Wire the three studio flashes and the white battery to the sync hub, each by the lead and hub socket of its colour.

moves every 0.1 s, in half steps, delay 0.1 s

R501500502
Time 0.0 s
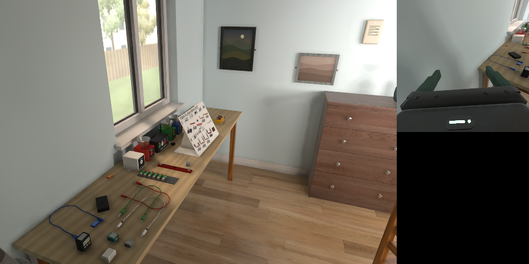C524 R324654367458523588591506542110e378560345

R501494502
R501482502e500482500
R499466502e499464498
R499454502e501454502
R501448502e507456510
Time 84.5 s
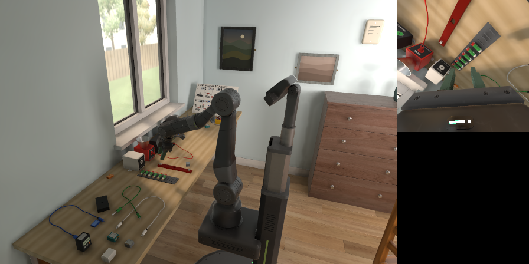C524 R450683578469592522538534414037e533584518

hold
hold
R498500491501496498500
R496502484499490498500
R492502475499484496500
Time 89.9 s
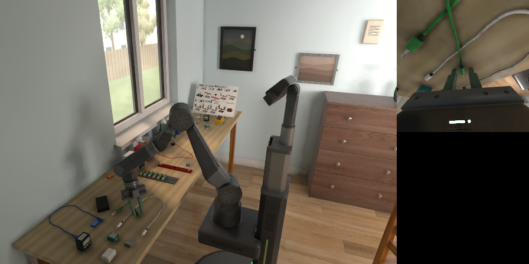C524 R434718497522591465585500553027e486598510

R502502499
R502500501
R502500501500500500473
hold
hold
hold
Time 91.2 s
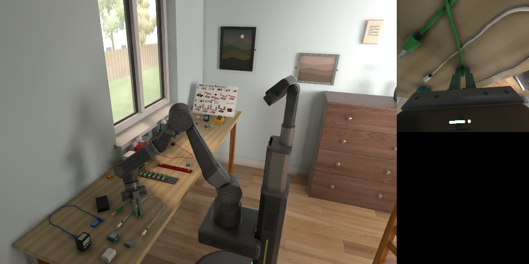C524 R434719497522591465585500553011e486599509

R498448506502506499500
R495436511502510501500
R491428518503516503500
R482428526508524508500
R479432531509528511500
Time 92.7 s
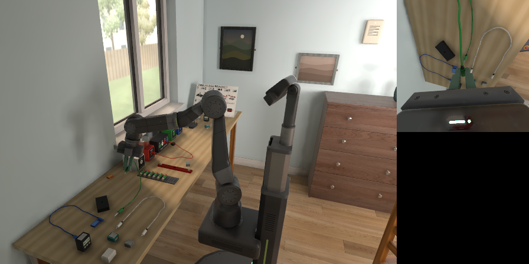C524 R419668519476596486597523489011e520585514

R473430522507532512500
R473426509503534511500
R471422492499534510500
R468420474495534509500
R465420455490534507500
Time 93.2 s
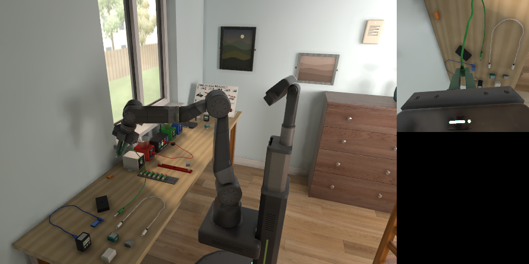C524 R411649521464593499586533461011e524585514

R464420442484532506500
R464420436482530505500
R466422437482530503500
R470426444482528503500
R477428456483528501500
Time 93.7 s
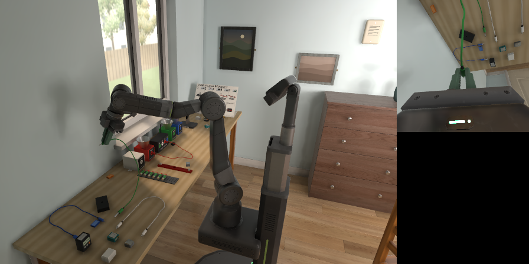C524 R401627506459591497569529433011e518586511

R488428476485528502500
R496428491487526501500
R502420501492516500500
R501418502
R499426502498500506500
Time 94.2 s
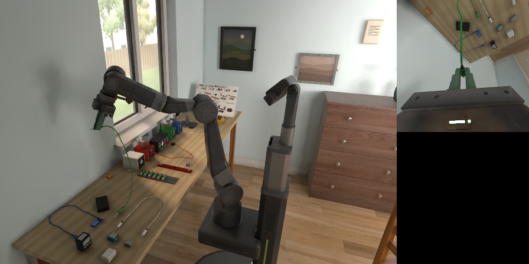C524 R399607501458591496553521418011e510588508

R500436500499500512500
R500440500499500518500
R498440501500498523500
R498440501499498527500
R498438501496500528500
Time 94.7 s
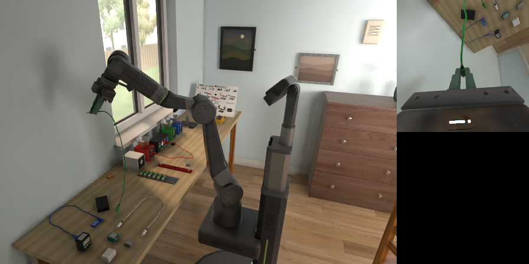C524 R398590501446584495550528418011e508589507

R500430500496500530500
R503422497497500532500
R505414495497500534500
R509408496496500536500
R511412497496500536500
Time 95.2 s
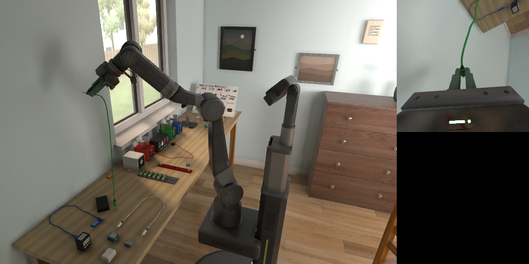C524 R398570500424564492541538417011e516587508

R512422495495500532500
R512448495497500520500
R514474496497498510500
R514492496499498502500
R518498497499500498500
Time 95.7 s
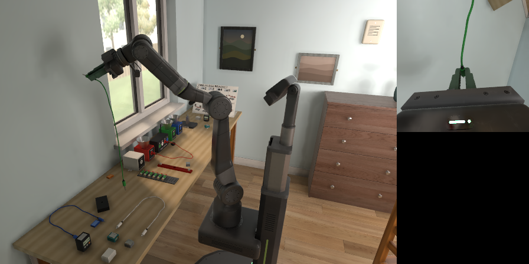C524 R401556499413548490533542416011e523585510

R518500495500500494500
R518500497500498494500
R514500496
R514500496499500498500
R514500496499500498500
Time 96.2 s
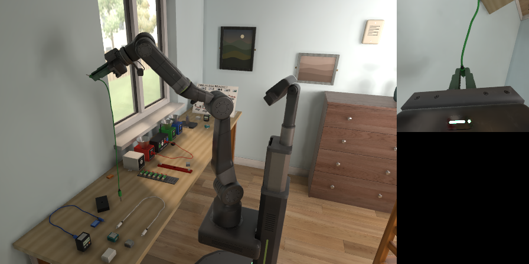C524 R405556497415551489535541416011e525585510

R511500497499500496500
R506500500
hold
hold
hold
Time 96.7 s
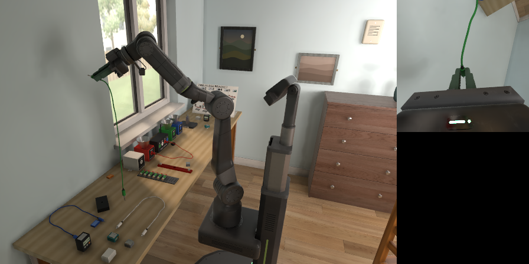C524 R406556497416553489536540416011e525585510

hold
hold
hold
hold
hold
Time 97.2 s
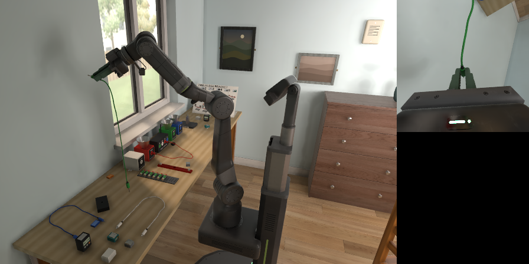C524 R406556497416553489536540416011e525585510

hold
hold
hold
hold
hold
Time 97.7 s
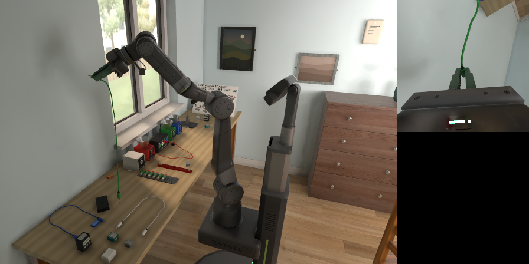C524 R406556497416553489536540416011e525585510

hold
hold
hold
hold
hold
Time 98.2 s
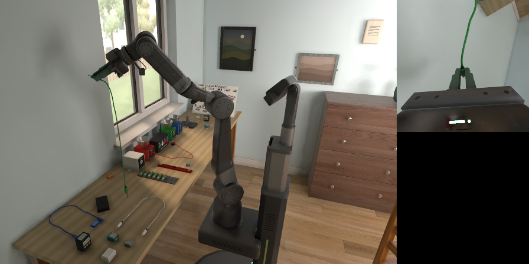C524 R406556497416553489536540416011e525585510

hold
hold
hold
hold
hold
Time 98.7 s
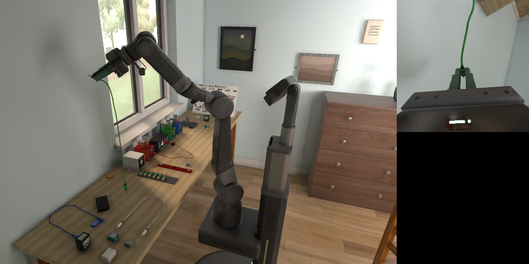C524 R406556497416553489536540416011e525585510

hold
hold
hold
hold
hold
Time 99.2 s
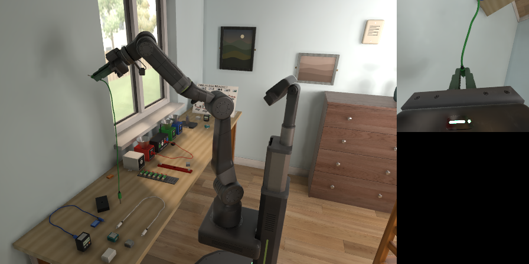C524 R406556497416553489536540416011e525585510

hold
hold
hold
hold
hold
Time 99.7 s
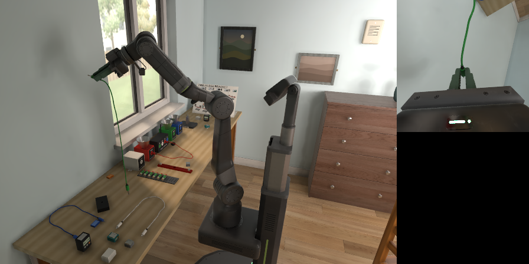C524 R406556497416553489536540416011e525585510

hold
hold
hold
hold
B500499500
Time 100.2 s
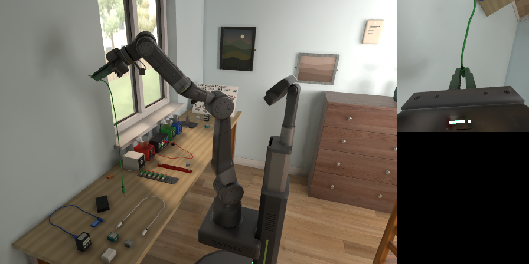C524 R406556497416553489536540416011e525585510

B500494500
B500485500
B500475500
B500465500
B500456500
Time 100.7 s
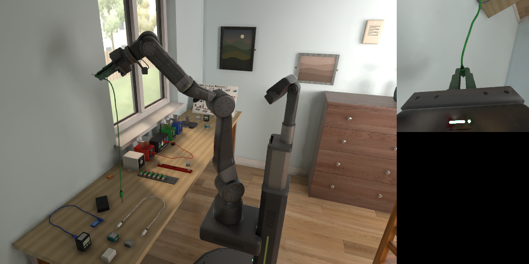C524 R409556504416553489536540416011e527585515

B500449500
B500443500
B500438500
B500434499
B500432499
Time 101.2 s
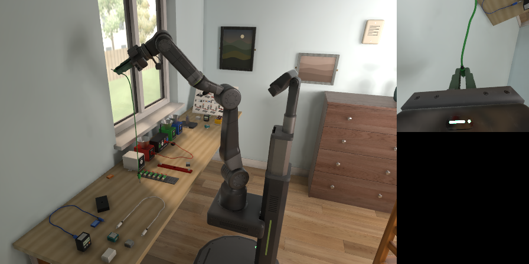C524 R419556532416553489536540416011e536585542

B500431500
B500431500
B500434500
B500438500
B500443500
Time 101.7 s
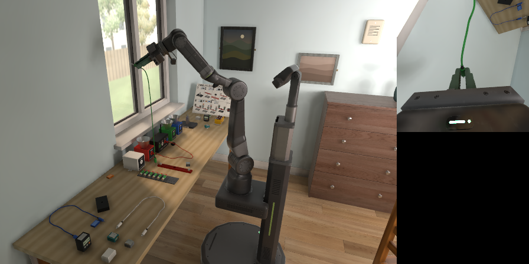C524 R431556567416553489536539416011e549585577

B500449500
B500457500
B500466500
B500475499
B500485500
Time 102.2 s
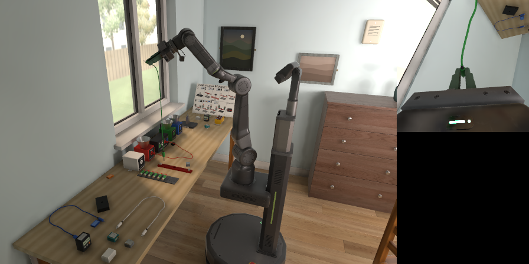C524 R439556590416553489536539416011e557585601

hold
hold
hold
hold
hold
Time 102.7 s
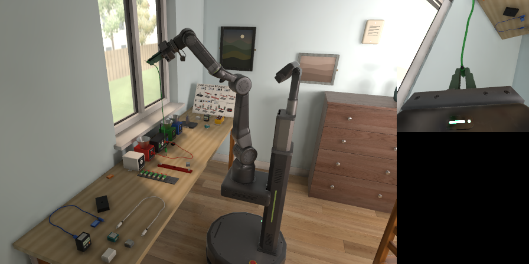C524 R440556591416553489536540416011e558585604

R504498509500502500500
R503498518
R505500526499504502500
R507500533499508502500
R511498543501510502500
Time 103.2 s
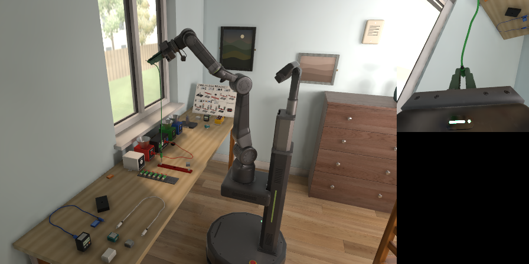C524 R440556595415553491534540415011e559585605

R511496551501510502500
R510498561501512504500
R512498570501514504500
R516498577501516504500
R516498585501518504500
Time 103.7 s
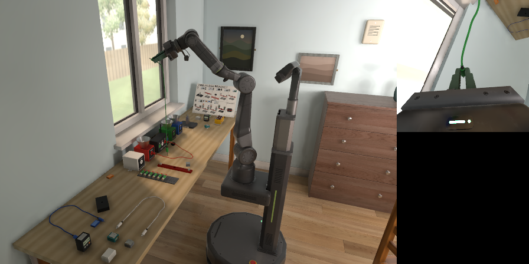C524 R443556611413550501523541412011e565584608

R517498594501520504500
R519498603501522504500
R519498609501524504500
R521498612502524507500
R522498614502524507500
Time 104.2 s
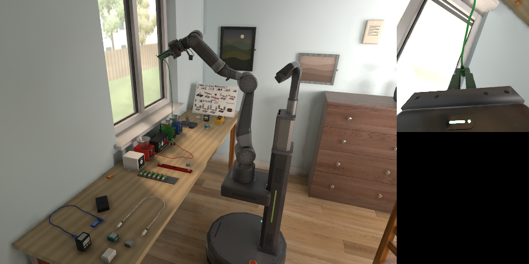C524 R447555638413546518504542409011e569584610

R522496614500526506500
R520498616501526504500
R522498616503524505500
R522498614502524507500
R522498614502524507500
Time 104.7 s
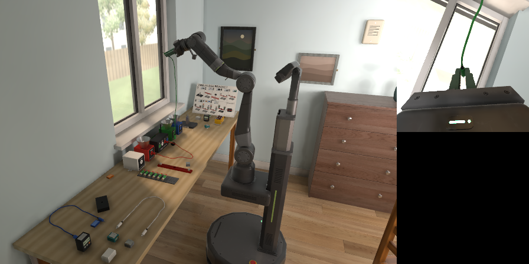C524 R452555669417541537482543411011e568584611

R521498610500524506500
R521498605500524506500
R519498597503522505500
R519498588503520505500
R517498580501518504500
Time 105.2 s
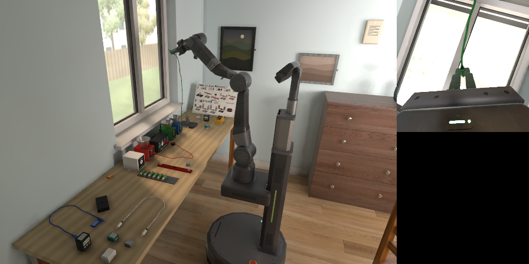C524 R457555697424536554462542418011e561584616

R516498571501516504500
R514504562499514502500
R513512551496512499500
R511522543493510494500
R511534534492508492500
